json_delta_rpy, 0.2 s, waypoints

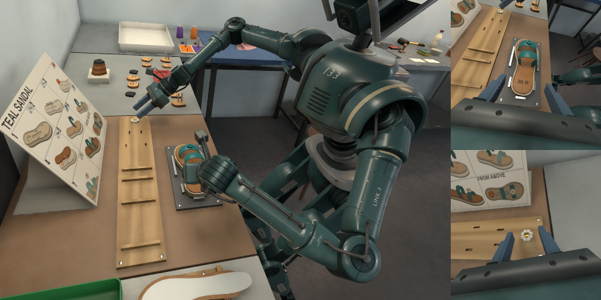R 633 -277 874, 75 19 -64, 25 -97 0, 50. L 449 139 938, 2 -76 -65, -100 -3 0, 80. Base. Camera 559 692 1443, -23 -77 -60, -97 18 14

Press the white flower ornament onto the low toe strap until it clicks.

{"right": {"position": {"x": 11.3, "y": 6.0, "z": -22.0}, "grip": 0.38}, "left": {"position": {"x": 0.7, "y": 0.8, "z": 0.5}, "rotation": {"roll": -0.3, "pitch": -0.3, "yaw": 0.2}}, "base": {"forward": 0.3, "left": 0.6, "turn_left": 0.0}}
